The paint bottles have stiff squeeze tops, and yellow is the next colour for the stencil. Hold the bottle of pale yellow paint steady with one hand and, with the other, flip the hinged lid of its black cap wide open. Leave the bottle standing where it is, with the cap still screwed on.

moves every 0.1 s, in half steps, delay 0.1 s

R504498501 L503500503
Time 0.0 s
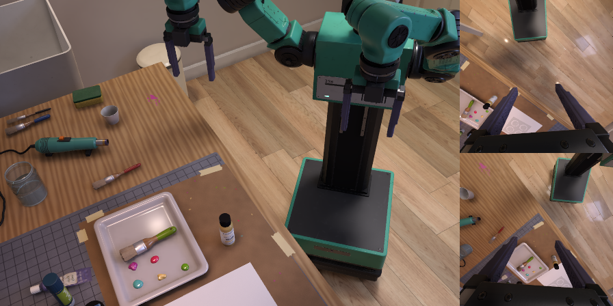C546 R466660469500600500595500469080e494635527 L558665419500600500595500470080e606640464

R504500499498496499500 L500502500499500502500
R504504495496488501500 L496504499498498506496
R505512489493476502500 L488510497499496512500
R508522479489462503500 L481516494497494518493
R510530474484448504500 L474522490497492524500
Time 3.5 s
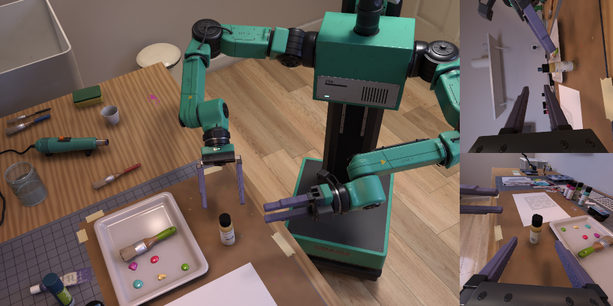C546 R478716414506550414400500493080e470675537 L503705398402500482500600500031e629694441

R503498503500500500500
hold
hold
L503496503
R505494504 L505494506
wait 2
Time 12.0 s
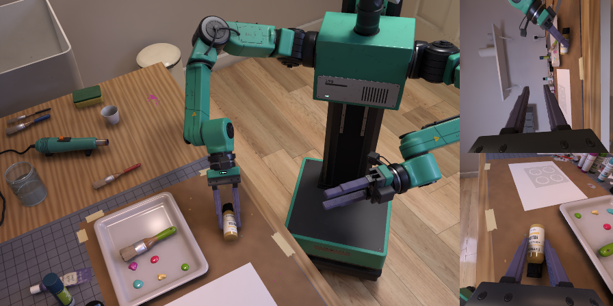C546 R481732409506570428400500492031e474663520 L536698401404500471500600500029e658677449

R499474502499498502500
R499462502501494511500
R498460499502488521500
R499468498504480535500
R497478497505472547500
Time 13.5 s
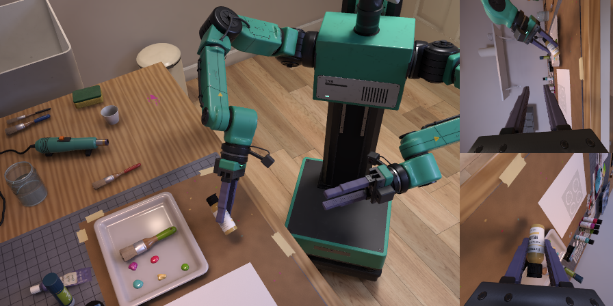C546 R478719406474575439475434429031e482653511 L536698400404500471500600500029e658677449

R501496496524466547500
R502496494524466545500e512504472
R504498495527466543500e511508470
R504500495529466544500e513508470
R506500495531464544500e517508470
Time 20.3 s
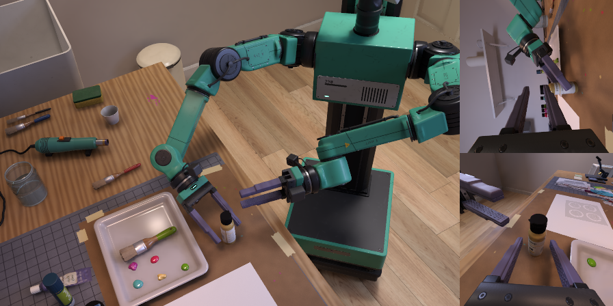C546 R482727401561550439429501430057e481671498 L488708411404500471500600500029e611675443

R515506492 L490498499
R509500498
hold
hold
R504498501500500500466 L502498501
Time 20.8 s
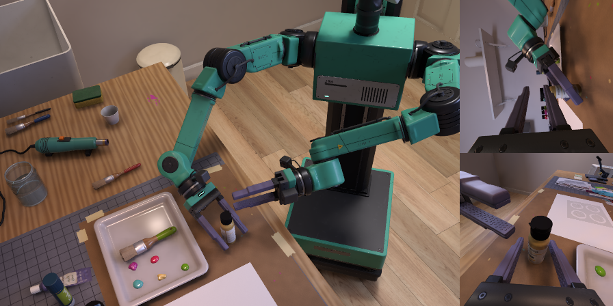C546 R485729398560550437428500431053e484670495 L485708411404500471500600500029e608676443

L502498501
hold
hold
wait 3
R500500500500502500500
R500504500500504500500
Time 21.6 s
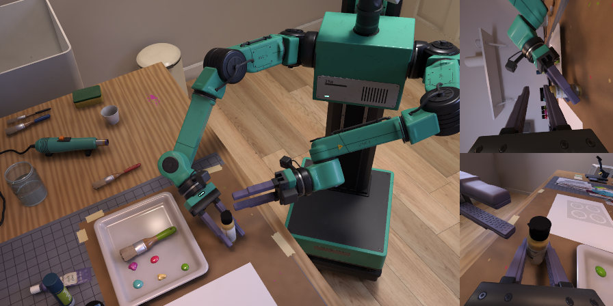C546 R485729398560550437428500431030e484670495 L485708410404500471500600500029e608676443

R500506500502506501500
R502508501502508501500
hold
hold
hold
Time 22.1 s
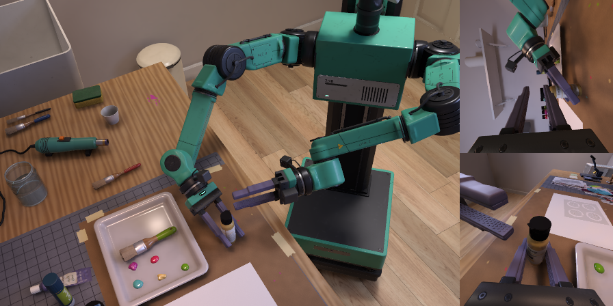C546 R485729398557550435425500434030e483669496 L485708411404500471500600500029e608676443

L493500496
L483500493
L478502489
L481502488
L490498491
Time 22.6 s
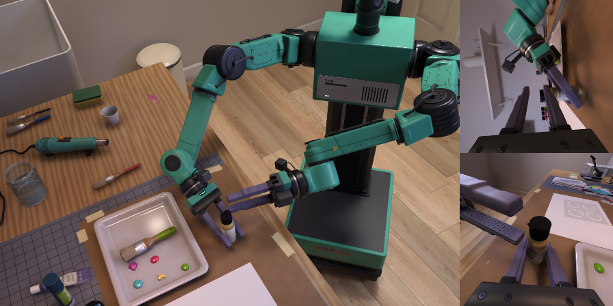C546 R485729398557550435425500434030e483669496 L481708409404500471500600500029e605678444

L497492495
L501486498
L502480501
L502478499
L502474499
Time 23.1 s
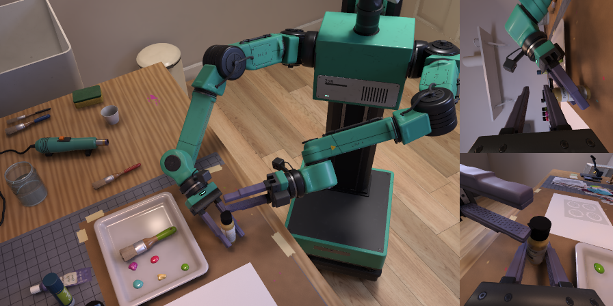C546 R485729398557550435425500434030e483669496 L480706408404501471500600501030e603677445

L502470499
R503498503500500500500 L503500503500500500500
hold
hold
L503498503499500502500
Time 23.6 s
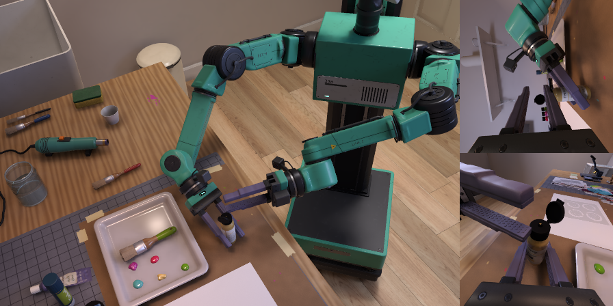C546 R485729397557550435425500434030e483669496 L480706407404502471501600501029e603676445

hold
L503494503
L503490503
L504482501
L502474494
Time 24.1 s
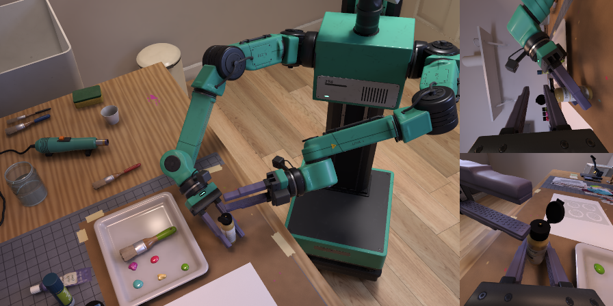C546 R485729397557550435425500434030e483669496 L480705408404501471501600501029e604676445

L498474485
L494482471
L490492462
L491498460
L494500463
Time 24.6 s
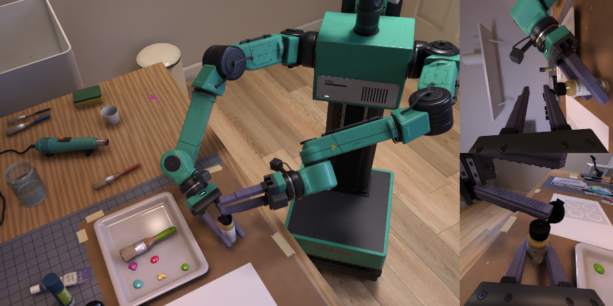C546 R485729397557550435425500434030e483669496 L478701400404501471501600501029e602677445

L499500475
L509496490
L525488507
L539482518
L539482518
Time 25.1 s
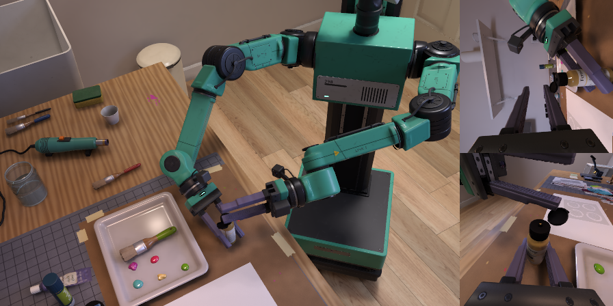C546 R485729397558549435425500434030e483668496 L480700397404501471501600501029e602681445

L530488513
L516494509
hold
hold
hold
hold
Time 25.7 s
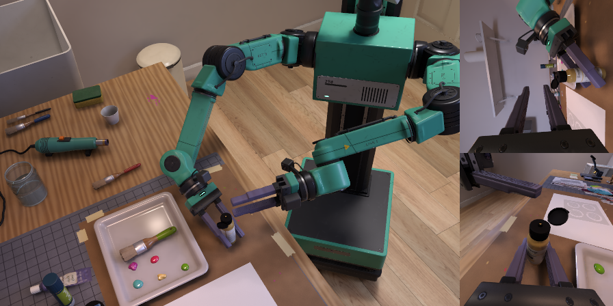C546 R485729397557550435425500434030e483669496 L485698399404501471501600501029e608675443

hold
L503496503
hold
hold
R503498503500500500535
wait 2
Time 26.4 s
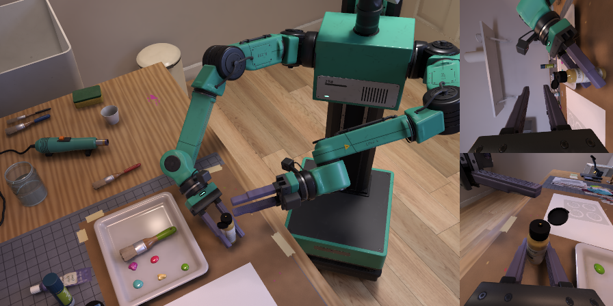C546 R485729397558550435425500434036e483669496 L485698399404501471501600501029e608675443

hold
hold
R498494506 L509494505
R492490512 L519492508
R484480525e485500523 L534486512
R475472534499500502503e474502538 L550480515
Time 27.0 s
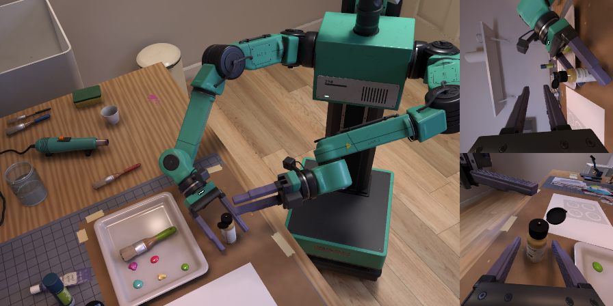C546 R484729398557550435425500434065e483668497 L487698399404501471501600501029e610674443

R467464542 L559478519
R464456546500500500508 L563476521
R466450546 L563478519
R464444546500500500505 L561478518
R464440546 L547482516
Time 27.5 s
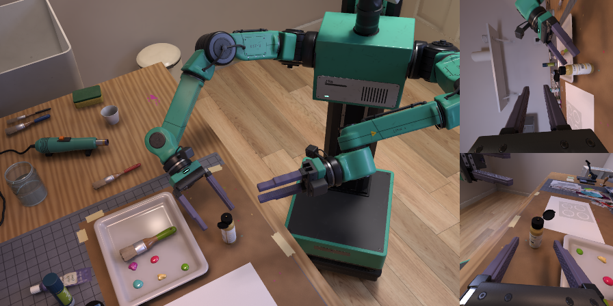C546 R475719409557550435425500434073e477665508 L502692404404501471501600501029e625666443

R466440544 L532488512
R473452536 L519494506
R481468523
R492482512
hold
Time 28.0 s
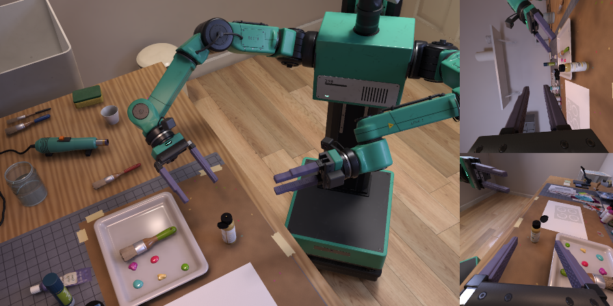C546 R466706419557550434424500435078e476661516 L509690406404501471501600501029e633663444

L501496502
R503498503
hold
hold
hold
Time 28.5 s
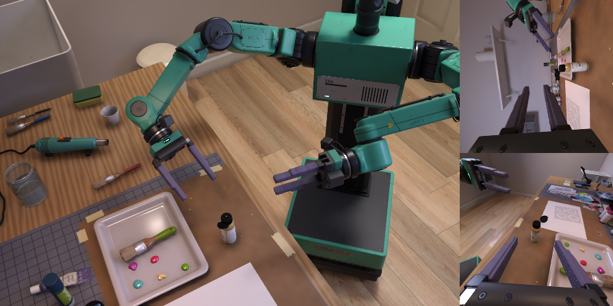C546 R465705420557550434425500434078e476660516 L509690406404501471501600501029e633663444

hold
hold
hold
hold
hold
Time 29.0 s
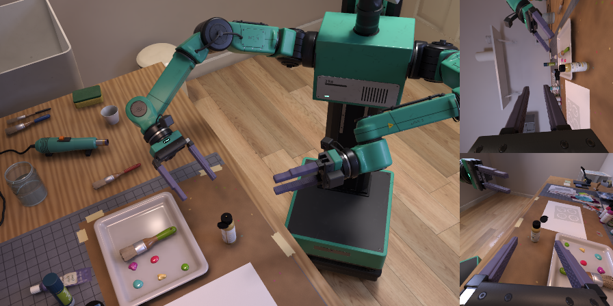C546 R465705420557550434425500434078e476660516 L509690406404501471501600501029e633663444

hold
hold
hold
hold
hold
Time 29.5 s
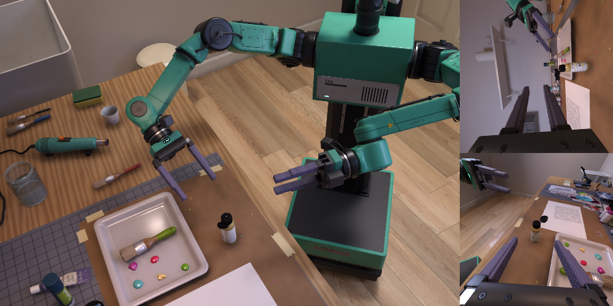C546 R465705420557550434425500434078e476660516 L509690406404501471501600501029e633663444

done
